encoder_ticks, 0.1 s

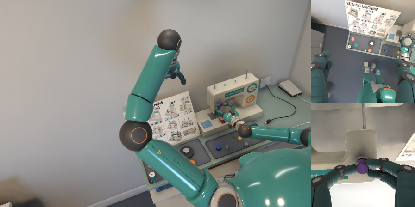R joints 43 35 -50 103 -40 -60 -5, 620 -127 199, 100 2 1, -2 100 0, 17, tips 0 -20 130, 12 14 131, -12 16 130. L joints 150 70 -91 83 -62 110 -36, 423 230 601, 27 6 -96, 14 -99 -2, 126, tips 0 75 145, 12 -74 147, -12 -74 147. Torso joints 473. Base. Camera -246 401 1136, 75 -13 -65, -30 -94 -17
2541,2449,1484,3224,1588,1370,1986,17,0,-20,130,12,14,131,-12,16,130,3752,2840,1013,2988,1344,3299,1635,126,0,75,145,12,-74,147,-12,-74,147,473,0,0,2048

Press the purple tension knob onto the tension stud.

2544,2448,1485,3217,1589,1374,1987,3,0,-13,127,12,8,128,-12,7,126,3752,2840,1013,2988,1344,3299,1634,126,0,75,145,12,-74,147,-12,-74,147,473,0,0,2048
